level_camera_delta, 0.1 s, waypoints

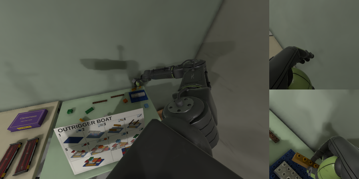R 17 604 610, -6 100 -4, -49 0 87, 2, tips 15 36 124, 16 61 125, 6 45 63, -10 43 56, -22 42 51. L -528 133 150, 23 37 90, 97 -4 -23, 96, tips 15 12 123, 21 -106 124, 4 -106 125, -13 -107 122, -28 -104 102. Base. Head -50 46. Camera 689, 0 72 69, 100 0 0

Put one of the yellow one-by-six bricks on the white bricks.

R503517520501522499498t501510497i502489496m500500500r500500500l500500500 L500500501500500500500 B500500500 E504500
